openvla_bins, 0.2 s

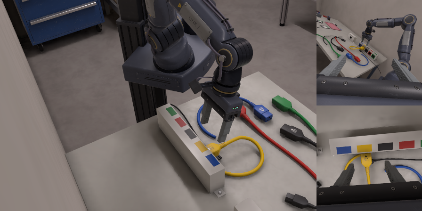R 149 62 953, -13 82 56, -45 -55 70, 72. L 416 -445 1232, -45 68 -58, -87 -48 11, 110. Camera 807, -11 -74 -66

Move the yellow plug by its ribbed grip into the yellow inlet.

117 102 116 127 128 128 242 128 128 128 128 128 128 255
